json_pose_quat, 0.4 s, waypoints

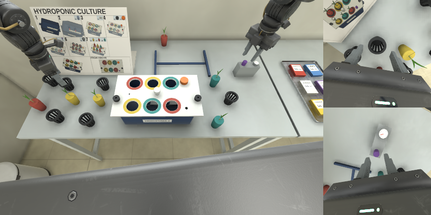R 601 -481 978, 0 0 -100, -90 -43 0, 38. L 615 404 935, 0 1 -100, -88 -47 0, 75. Base. Camera 116 -8 1444, 49 -6 -87, -12 -99 0
{"right": {"position": [0.601, -0.481, 0.978], "rotation": [0.001, 0.846, -0.534, -0.001], "gripper": 0.038}, "left": {"position": [0.615, 0.404, 0.935], "rotation": [0.002, -0.859, 0.513, 0.002], "gripper": 0.075}, "base": [0.000, 0.000, 0.000]}

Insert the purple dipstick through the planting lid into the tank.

{"right": {"position": [0.605, -0.481, 0.936], "rotation": [0.000, 0.848, -0.529, 0.000]}}
